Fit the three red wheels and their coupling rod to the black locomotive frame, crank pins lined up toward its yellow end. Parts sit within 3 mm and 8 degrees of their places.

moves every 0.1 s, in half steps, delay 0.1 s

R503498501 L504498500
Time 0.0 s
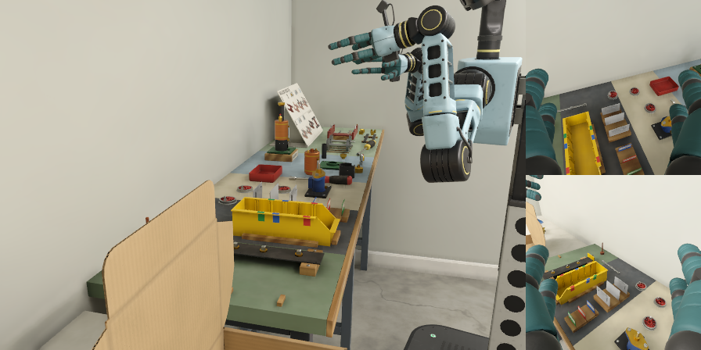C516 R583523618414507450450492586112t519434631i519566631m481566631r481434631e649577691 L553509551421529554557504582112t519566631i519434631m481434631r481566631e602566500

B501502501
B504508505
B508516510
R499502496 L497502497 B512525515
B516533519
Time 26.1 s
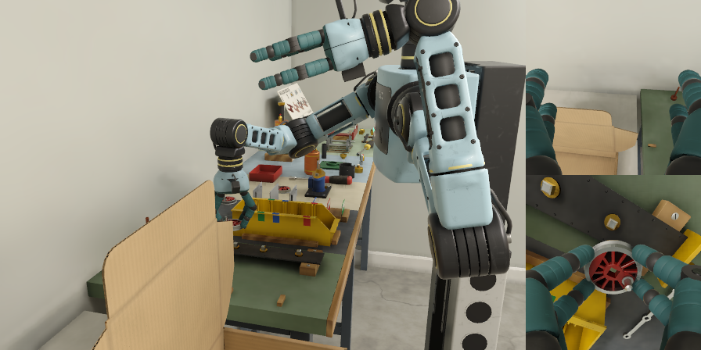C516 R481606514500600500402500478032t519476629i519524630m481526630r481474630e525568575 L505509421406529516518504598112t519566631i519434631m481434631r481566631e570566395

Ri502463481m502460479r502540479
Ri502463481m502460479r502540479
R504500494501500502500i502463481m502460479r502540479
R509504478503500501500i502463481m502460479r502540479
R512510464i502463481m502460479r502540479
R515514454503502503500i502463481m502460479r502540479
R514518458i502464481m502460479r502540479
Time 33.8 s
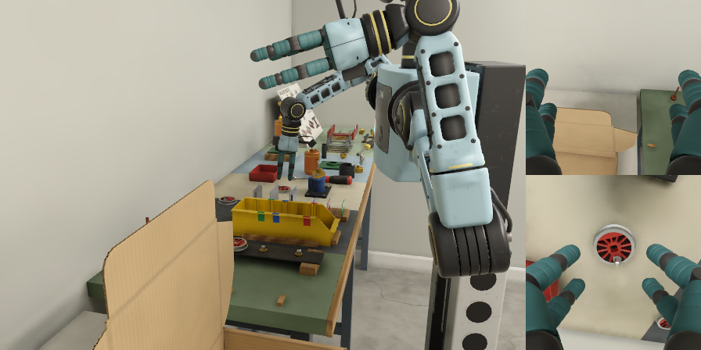C516 R517609629489599505493505400058t519463631i519537631m481537631r481463631e591521641 L505509421406529516518504598112t519566631i519434631m481434631r481566631e570566395

hold
R500520500497500497500
R497542503495500491500
R495558504493498488500
R493560505494498485500
R495552504495498487500
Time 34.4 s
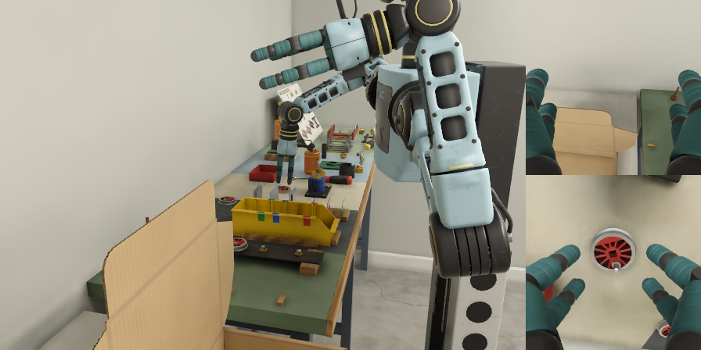C516 R517613629492600503493503400058t519463631i519537631m481537631r481463631e589526642 L505509421406529516518504598112t519566631i519434631m481434631r481566631e570566395

R498540501496498489500
R500526500497500493500
R502516499
R502508499499500498500
hold
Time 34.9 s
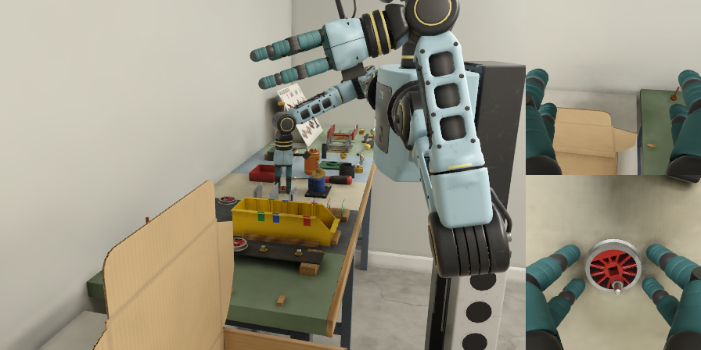C516 R516622629500600500494500400058t518463631i519537631m481537631r481463631e585536642 L505509421406529516518504598112t519566631i519434631m481434631r481566631e570566395

hold
hold
Rt500512500i500488500m500488500r500512500
hold
Rt500508500i500492500m500492500r500508500
Rt500512497i500480495m500480495r500519495
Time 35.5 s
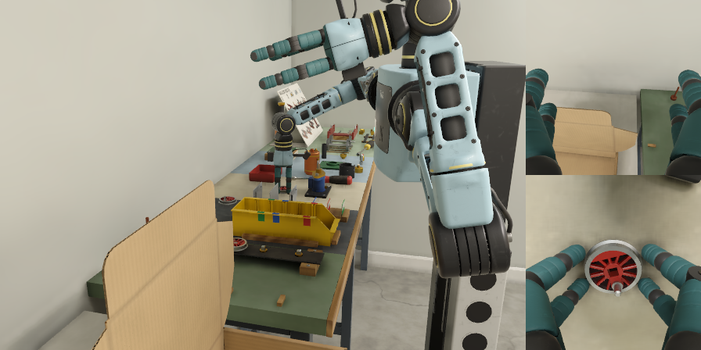C516 R516622629500600500494500400044t518470631i519530631m481530631r481470631e585536642 L505509421406529516518504598112t519566631i519434631m481434631r481566631e570566395

Rt500523491i500465485m500464485r500536485
Rt500531486i500456475m500454474r500546474
R503494501t500528488i500459477m500457476r500544476
R503484501t499525489i500460478m500459478r500541478
R502464499t499523491i500462480m500460480r500539480
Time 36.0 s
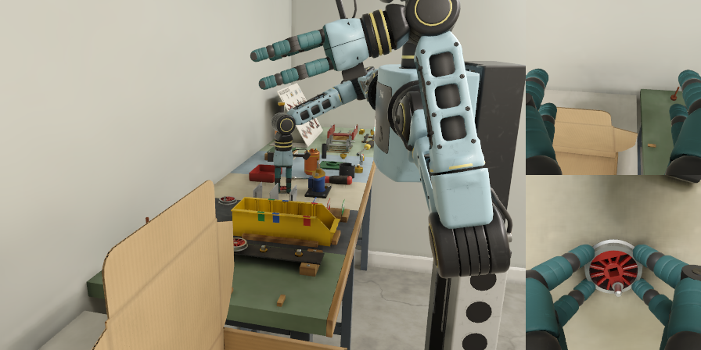C516 R516622629500600500494500400032t520476629i519525630m481526631r481474630e585536642 L505509421406529516518504598112t519566631i519434631m481434631r481566631e570566395

R502442499t499522491i500463481m500461481r500538481
R502430499t499522492i500463482m500462481
R502426499i500464482r500537482
R502440499
R502460499
